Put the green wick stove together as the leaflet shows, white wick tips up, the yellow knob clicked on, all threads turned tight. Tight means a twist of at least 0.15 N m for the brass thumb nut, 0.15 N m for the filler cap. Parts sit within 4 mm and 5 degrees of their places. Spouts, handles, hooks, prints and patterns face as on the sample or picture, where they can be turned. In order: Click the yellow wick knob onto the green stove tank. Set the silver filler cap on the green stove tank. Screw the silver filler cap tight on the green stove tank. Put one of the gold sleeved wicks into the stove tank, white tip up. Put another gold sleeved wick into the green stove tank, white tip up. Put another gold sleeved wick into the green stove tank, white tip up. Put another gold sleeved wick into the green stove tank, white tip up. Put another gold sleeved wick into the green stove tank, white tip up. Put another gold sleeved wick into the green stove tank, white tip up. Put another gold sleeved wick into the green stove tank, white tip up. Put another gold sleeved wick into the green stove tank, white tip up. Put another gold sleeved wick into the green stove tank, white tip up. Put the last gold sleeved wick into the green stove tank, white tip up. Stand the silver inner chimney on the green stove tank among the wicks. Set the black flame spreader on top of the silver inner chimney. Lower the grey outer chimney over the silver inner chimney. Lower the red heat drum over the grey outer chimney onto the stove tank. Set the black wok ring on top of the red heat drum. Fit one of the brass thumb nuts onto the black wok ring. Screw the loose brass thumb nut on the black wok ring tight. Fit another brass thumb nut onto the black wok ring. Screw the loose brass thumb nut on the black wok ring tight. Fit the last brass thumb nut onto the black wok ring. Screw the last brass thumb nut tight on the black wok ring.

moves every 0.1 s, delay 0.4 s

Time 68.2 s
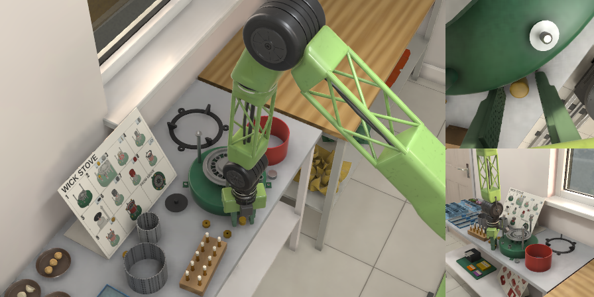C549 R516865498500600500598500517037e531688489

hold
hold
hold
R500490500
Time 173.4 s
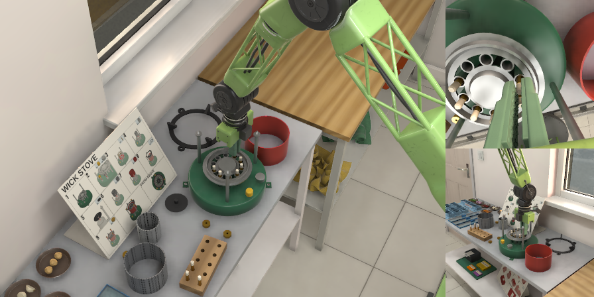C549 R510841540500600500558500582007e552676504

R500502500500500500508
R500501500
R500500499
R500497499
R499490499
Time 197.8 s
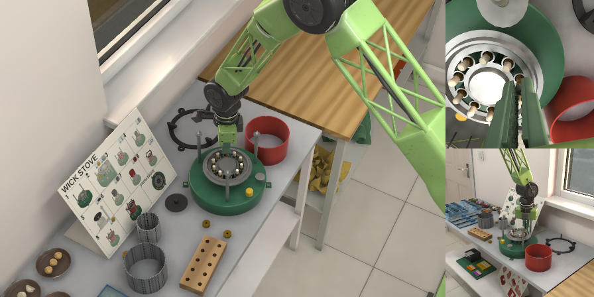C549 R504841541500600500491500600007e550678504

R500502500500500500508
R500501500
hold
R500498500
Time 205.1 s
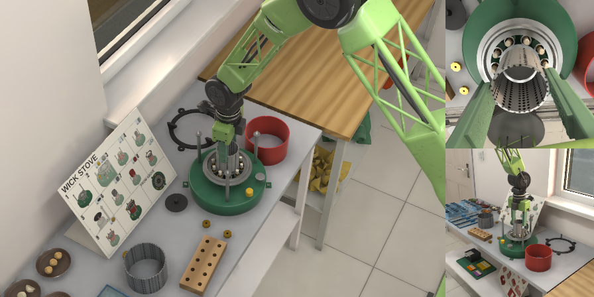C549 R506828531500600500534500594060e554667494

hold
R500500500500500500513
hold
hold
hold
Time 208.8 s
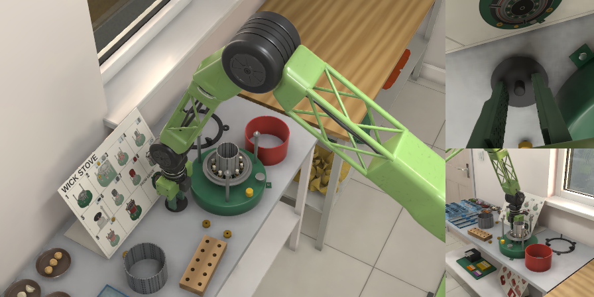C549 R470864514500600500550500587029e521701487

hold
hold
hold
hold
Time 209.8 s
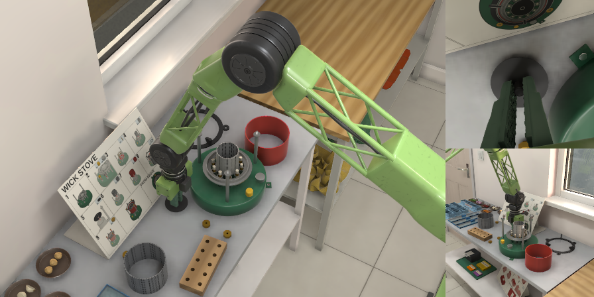C549 R470864514500600500550500587011e521701487

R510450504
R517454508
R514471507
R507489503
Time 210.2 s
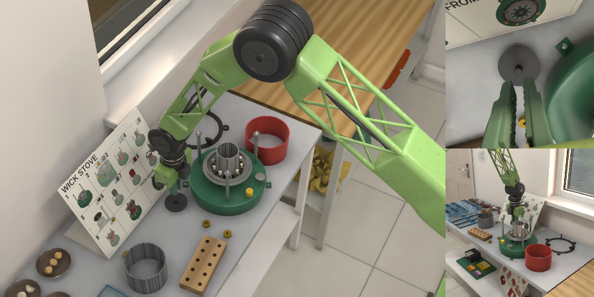C549 R470848514500600500550500587007e526691485

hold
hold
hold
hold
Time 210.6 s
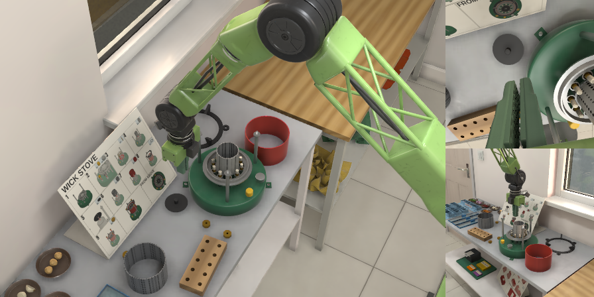C549 R476832517499600500550500587005e536677483

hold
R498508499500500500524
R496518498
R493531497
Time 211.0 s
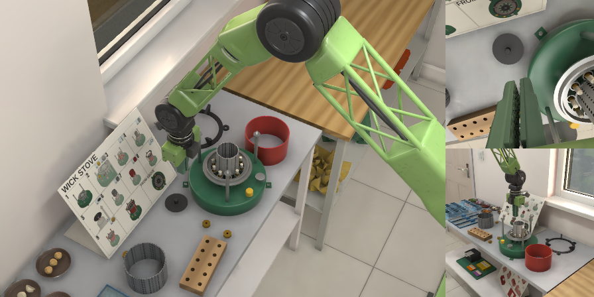C549 R476833517500600500550500587005e536677483

R491538496
R490543496
R491541496
R494531497
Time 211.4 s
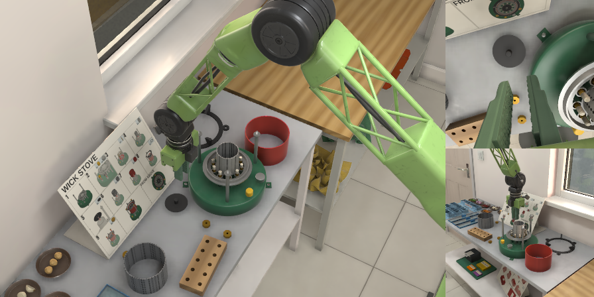C549 R474838516500600500550500587026e534680483

R496521498
R498509499
hold
hold
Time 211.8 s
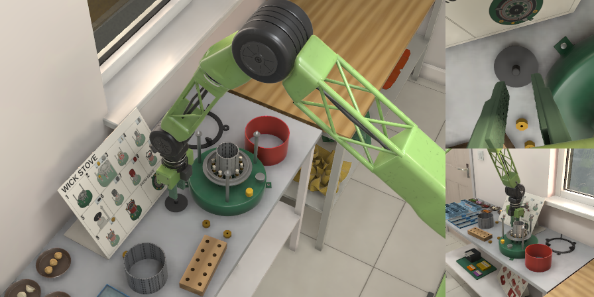C549 R471855514500600500550500587029e526692486

hold
R500506500
R500511500
R499514500
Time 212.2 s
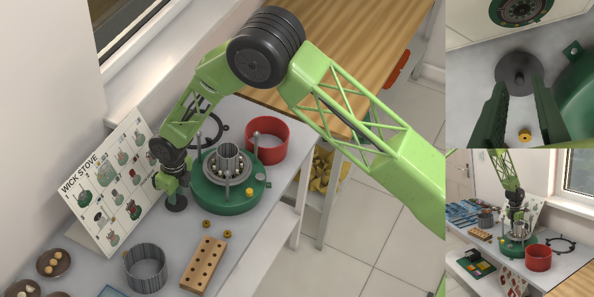C549 R470859514500600500550500587029e523697486

R500511500
R500507500
hold
hold
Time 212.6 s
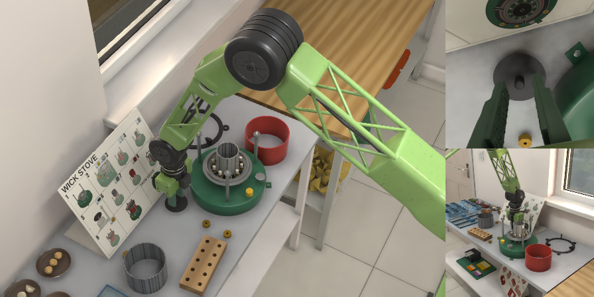C549 R470862514500600500550500587029e522698487

R500500500501500500471
hold
R500500500500500500500
hold
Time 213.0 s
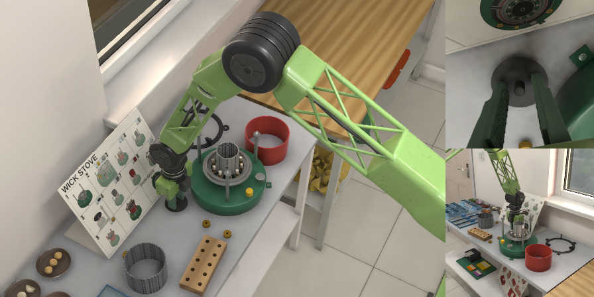C549 R470864514500600500550500587029e521701487

hold
hold
hold
hold
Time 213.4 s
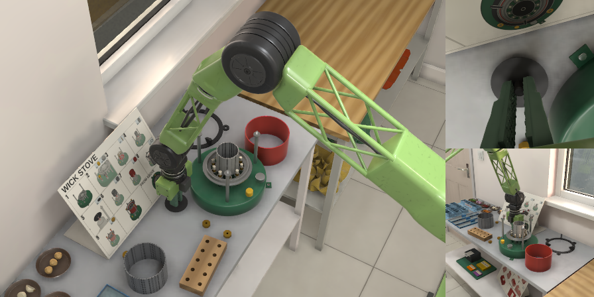C549 R470864514500600500550500587011e521701487

R500491500
R500480500
R500465500
R501456500
R505449502
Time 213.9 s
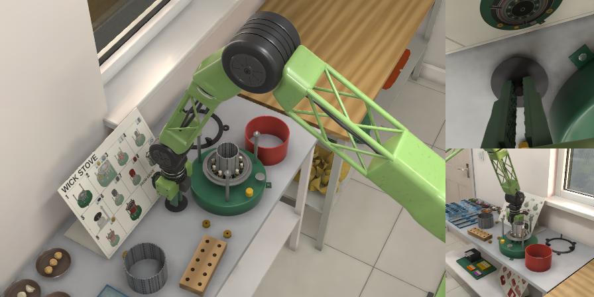C549 R470864514500600500550500587010e521701487

R510449504
R518452508
R525456511
R532462515
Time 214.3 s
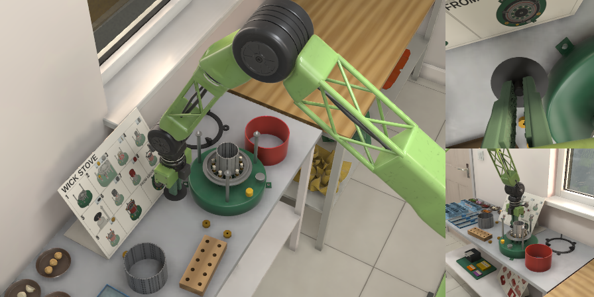C549 R470848514500600500550500587010e526691484

R536469517
R540475520
R543481520
R544490520
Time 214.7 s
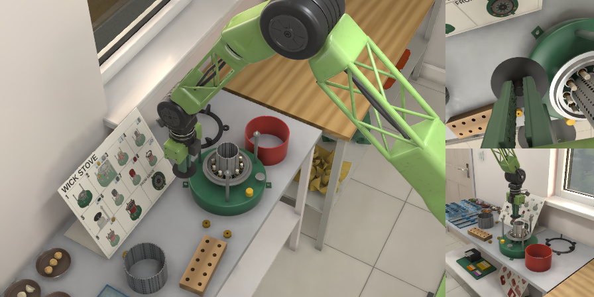C549 R479829518500600500550500587010e538675483

R540499519
R526509513
R512514506
R504511502
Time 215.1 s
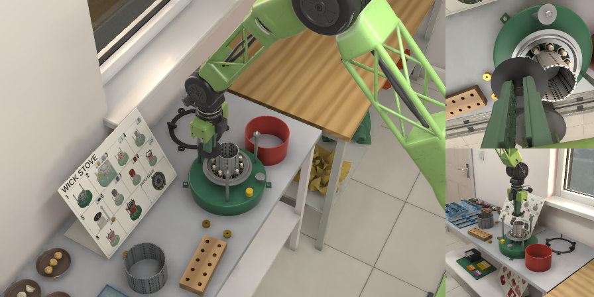C549 R496819526500600500550500587010e552664486

hold
hold
hold
R499505500
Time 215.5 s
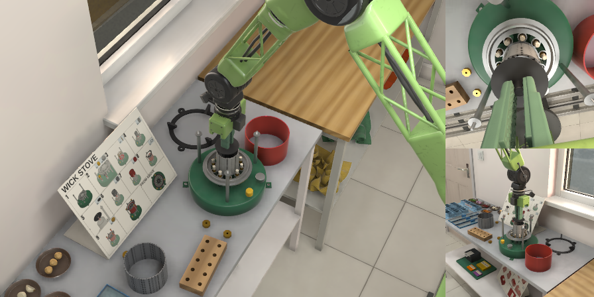C549 R505823531500600500550500587010e557663492

R499510500
R499511500
R500507500
R500503500
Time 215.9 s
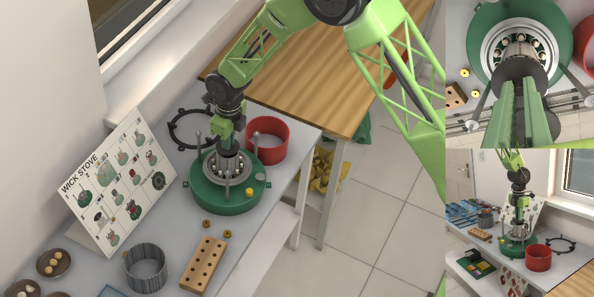C549 R506823531500600500550500587010e557663492

hold
hold
R500500500500500500511
hold
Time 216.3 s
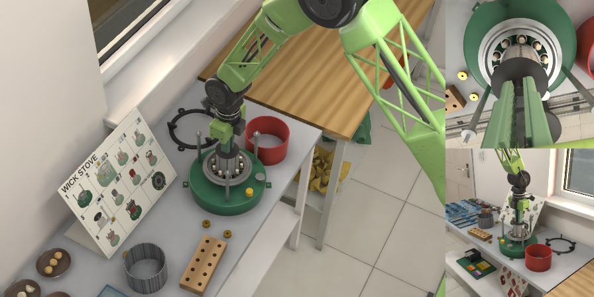C549 R505827531500600500550500587010e555666493

hold
hold
R500498500
R500490499
R498483496
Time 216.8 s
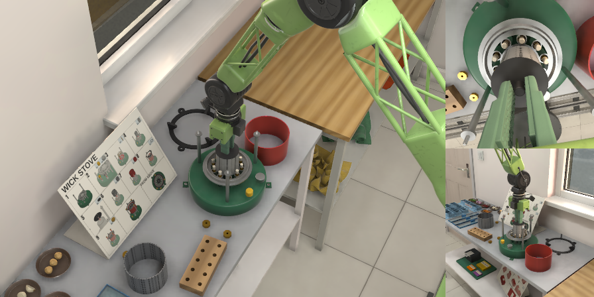C549 R505827531500600500550500587020e555666493

R488486483
R476496468
R470505459
R470510458
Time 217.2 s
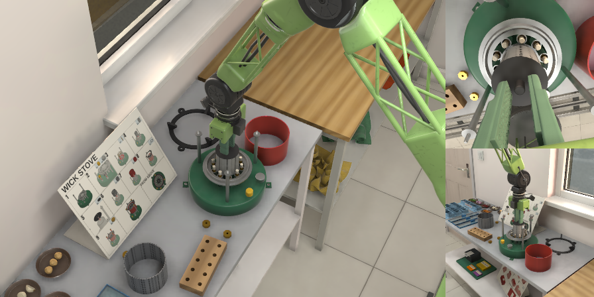C549 R505825531500600500550500587022e555665493

R469514458
R469515458
R469515458
R469515458
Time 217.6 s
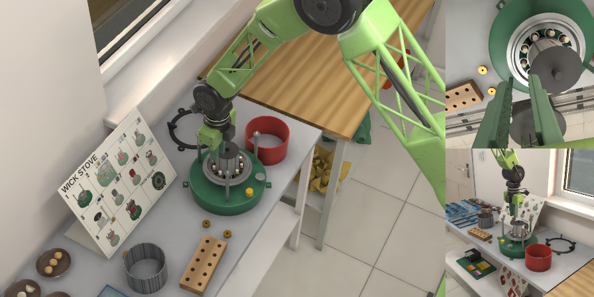C549 R497823519500600500550500587022e551663484

R469515458
R470515458
R470515458
R470516459
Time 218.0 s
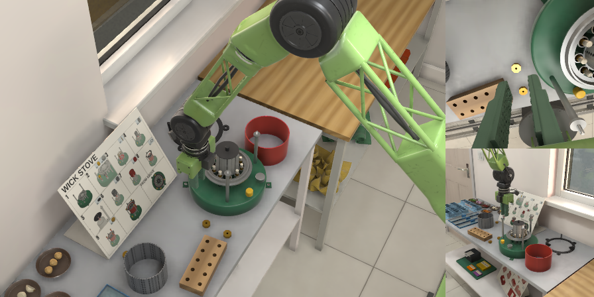C549 R484829502500600501550499587022e540668474

R472518461
R475520465
R481520475
R489516486
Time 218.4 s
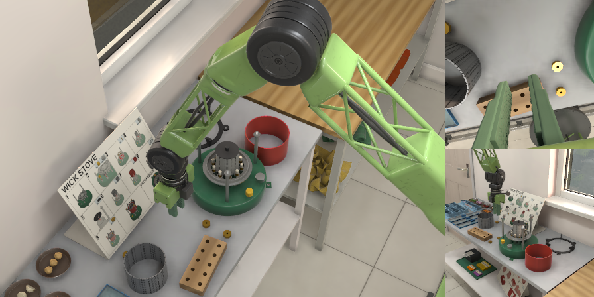C549 R471835483500600501550499587022e529674462

R496509495
hold
hold
R500500500
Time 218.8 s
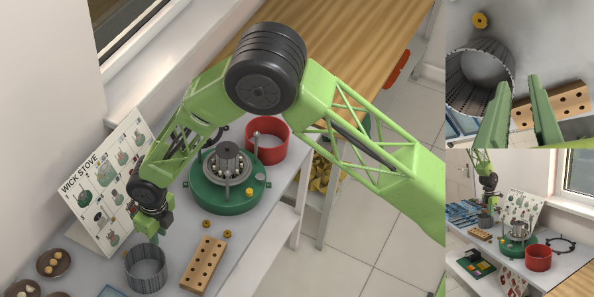C549 R461843469500600501550499587022e520682453

R500502500
R500507500
R500512500
R500515500
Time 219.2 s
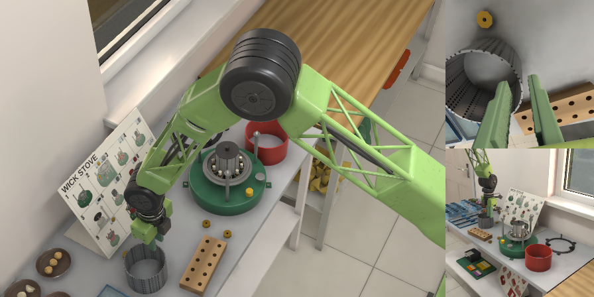C549 R460846468500600500550500587022e519684452

R501514500
R501508500
R500502500
hold
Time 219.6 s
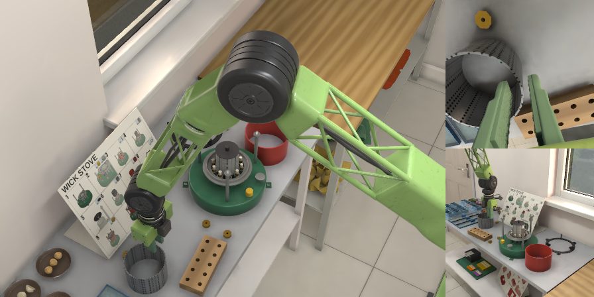C549 R460848468500600500550500587022e517686452

R500500500500500500478
R500500500
hold
hold
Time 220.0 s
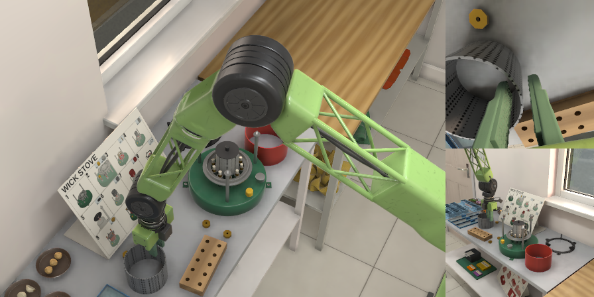C549 R460852467500600500550500587022e516688453

hold
hold
hold
hold
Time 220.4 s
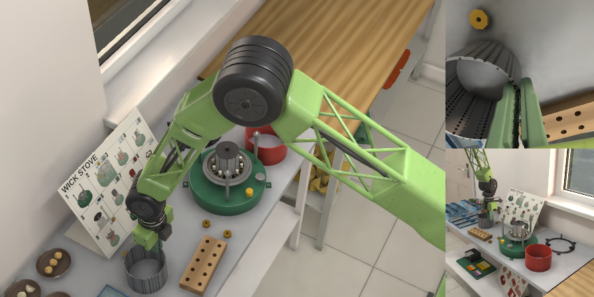C549 R460852468500600500550500587003e516688453

R501492502
R504482507
R510473519
R516470530
R520470538499500500500
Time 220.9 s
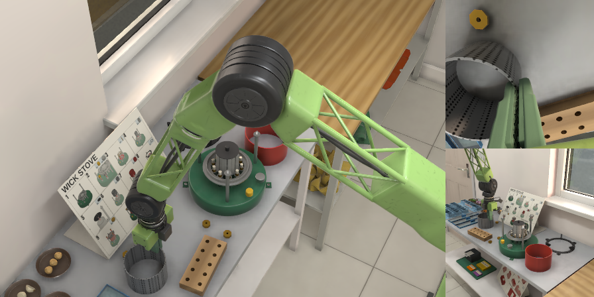C549 R460852468500600500550500587003e516688453

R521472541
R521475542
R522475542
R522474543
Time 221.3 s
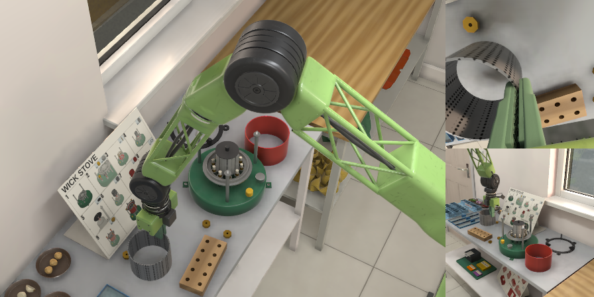C549 R464843475500600500550500587002e522681457

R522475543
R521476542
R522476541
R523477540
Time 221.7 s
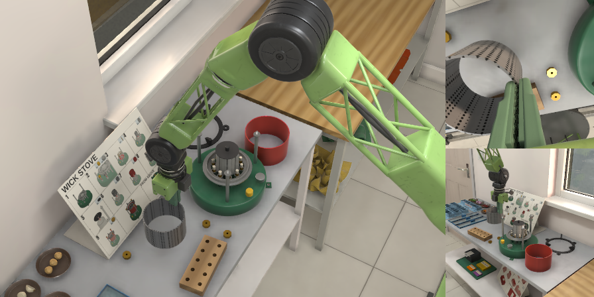C549 R473831493500600500550500587002e533672468

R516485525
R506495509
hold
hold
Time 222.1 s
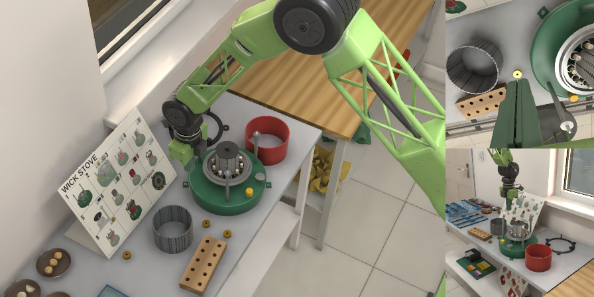C549 R482821511500600500550501587000e544666477

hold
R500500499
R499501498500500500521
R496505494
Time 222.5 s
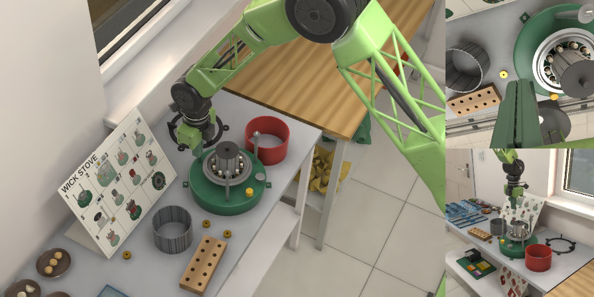C549 R486817517500600500550500587000e548664480

R493513487
R489523479
R487531474
R485535473
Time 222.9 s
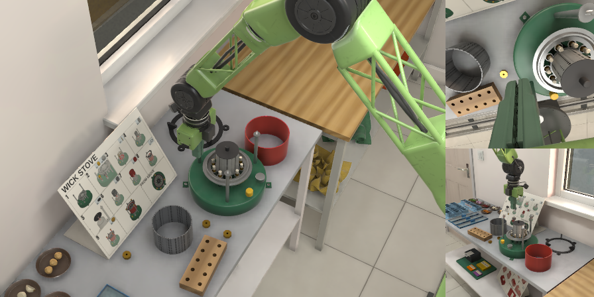C549 R486817517500600500550500587006e548664480

R486536473
R487537475
R489535479
R493526487
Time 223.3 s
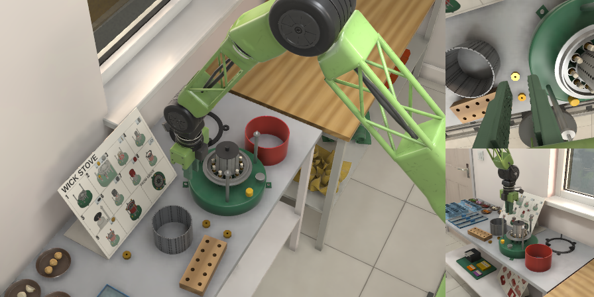C549 R481828508500600500550500587021e541669477

R497517494
R500508499
hold
R500499500
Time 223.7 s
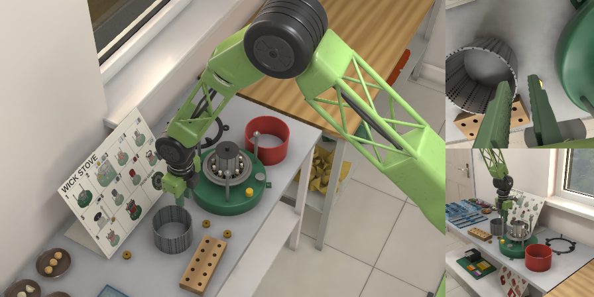C549 R476843498500600500550500587021e530679474

hold
R500502500
R500508500
R500513500
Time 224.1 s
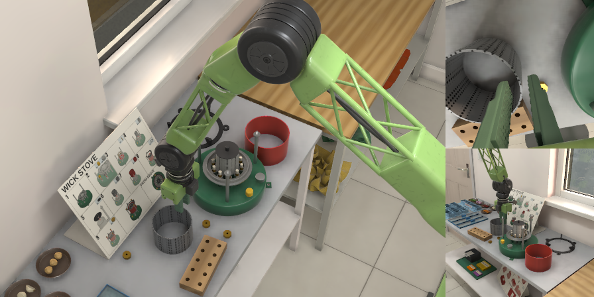C549 R476846497500600500550500587021e528682474

R500514500
R500512500501500500500
hold
hold
